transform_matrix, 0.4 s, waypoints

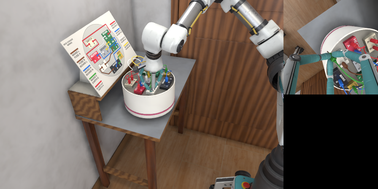R 601 -56 951, 15 -21 -97, 37 -89 25, 5, tips 0 -6 197, 10 4 198, -10 4 198. Base. Camera 339 714 1553, 29 -73 -61, -94 -32 -7
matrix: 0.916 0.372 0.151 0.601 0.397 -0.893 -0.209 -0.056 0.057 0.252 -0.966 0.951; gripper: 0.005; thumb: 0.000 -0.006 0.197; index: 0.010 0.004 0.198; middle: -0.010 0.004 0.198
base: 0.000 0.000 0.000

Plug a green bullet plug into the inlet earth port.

matrix: 0.813 0.508 0.286 0.562 0.582 -0.700 -0.413 -0.118 -0.010 0.502 -0.865 1.017; gripper: 0.000; thumb: 0.000 -0.002 0.196; index: -0.009 0.000 0.191; middle: 0.009 0.000 0.191
